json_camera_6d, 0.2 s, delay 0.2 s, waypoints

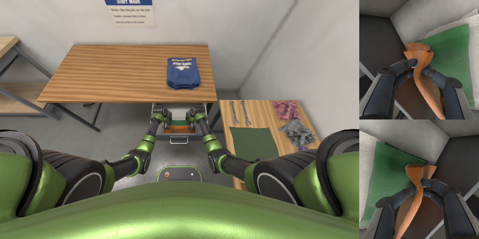R 87 59 993, 1 71 70, 51 60 -62, 5, tips 0 -12 143, 12 10 145, -12 10 145. L -96 61 993, 0 72 70, 49 -61 62, 4, tips 0 11 143, 12 -11 145, -12 -10 145. Base. Head 0 63. Camera 1663, 0 -45 -89
{"right": {"position": [0.087, 0.059, 0.993], "rotation": [0.863, -0.357, 0.358, 0.506, 0.602, -0.618], "gripper": 0.005, "thumb": [0.000, -0.012, 0.143], "index": [0.012, 0.010, 0.145], "middle": [-0.012, 0.010, 0.145]}, "left": {"position": [-0.096, 0.061, 0.993], "rotation": [-0.870, -0.343, 0.354, 0.493, -0.608, 0.622], "gripper": 0.004, "thumb": [0.000, 0.011, 0.143], "index": [0.012, -0.011, 0.145], "middle": [-0.012, -0.010, 0.145]}, "base": [0.000, 0.000, 0.000], "head": [-0.002, 1.099]}

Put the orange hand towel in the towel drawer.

{"right": {"position": [0.087, 0.037, 1.016], "rotation": [0.880, -0.354, 0.315, 0.474, 0.654, -0.590], "gripper": 0.000, "thumb": [0.000, 0.009, 0.133], "index": [0.012, -0.004, 0.138], "middle": [-0.012, -0.004, 0.139]}, "left": {"position": [-0.096, 0.038, 1.015], "rotation": [-0.887, -0.343, 0.308, 0.461, -0.664, 0.589], "gripper": 0.000, "thumb": [0.000, -0.008, 0.133], "index": [0.012, 0.004, 0.138], "middle": [-0.012, 0.005, 0.138]}, "base": [0.000, 0.000, 0.000], "head": [-0.009, 1.101]}
